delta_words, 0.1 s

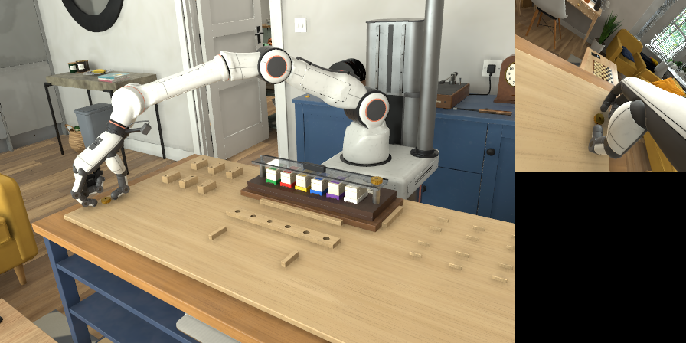R -459 507 1108, 0 100 0, -81 0 -59, 21, tips 23 37 155, 24 97 157, 9 62 105, -14 57 93, -30 56 85. Base. Camera 1358, -3 37 93, 100 7 0

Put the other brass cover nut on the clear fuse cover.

R down 2 near 1 tipaway 0 close 1t500500500m500500500r500500500l501500500 B500500500
